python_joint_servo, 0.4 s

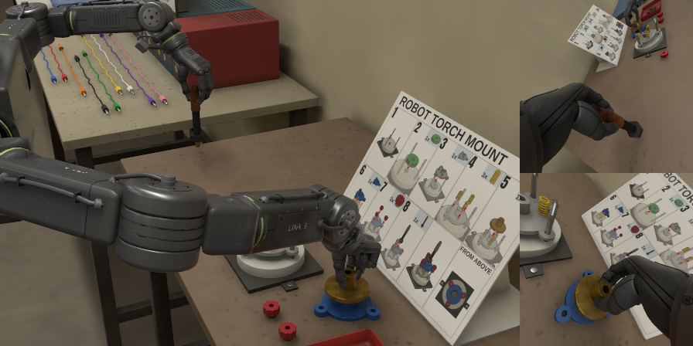R joints 91 47 -112 81 99 -33 -8, 616 -221 61, 0 0 -100, 79 61 0, 21, tips 13 21 105, 21 54 106, 5 54 105, -8 34 49, -18 33 44. L joints 101 87 -97 110 104 -58 -21, 464 360 190, 0 0 -100, -76 65 0, 15, tips 13 -24 104, 18 -53 106, 4 -50 105, -10 -45 102, -23 -46 92. Torso joints 706. Base. Camera 260 -1041 715, 22 86 -46, 97 -25 -2
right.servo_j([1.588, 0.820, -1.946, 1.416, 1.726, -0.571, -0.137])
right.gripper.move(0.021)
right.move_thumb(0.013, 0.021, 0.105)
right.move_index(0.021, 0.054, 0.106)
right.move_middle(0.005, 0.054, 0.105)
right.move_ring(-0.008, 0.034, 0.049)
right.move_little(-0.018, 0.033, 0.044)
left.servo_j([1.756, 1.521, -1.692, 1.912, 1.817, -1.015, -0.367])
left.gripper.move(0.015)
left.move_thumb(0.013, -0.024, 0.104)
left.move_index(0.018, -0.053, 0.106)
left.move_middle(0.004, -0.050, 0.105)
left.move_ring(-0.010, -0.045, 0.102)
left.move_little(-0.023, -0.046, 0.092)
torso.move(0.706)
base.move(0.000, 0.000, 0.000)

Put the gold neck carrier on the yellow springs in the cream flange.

right.servo_j([1.674, 0.837, -1.973, 1.473, 1.731, -0.609, -0.090])
right.gripper.move(0.006)
right.move_thumb(0.015, 0.043, 0.097)
right.move_index(0.018, 0.042, 0.102)
right.move_middle(0.005, 0.045, 0.101)
right.move_ring(-0.009, 0.035, 0.047)
right.move_little(-0.018, 0.034, 0.043)
left.servo_j([1.757, 1.523, -1.691, 1.914, 1.817, -1.015, -0.367])
left.gripper.move(0.000)
left.move_thumb(0.015, -0.038, 0.100)
left.move_index(0.017, -0.040, 0.102)
left.move_middle(0.003, -0.048, 0.104)
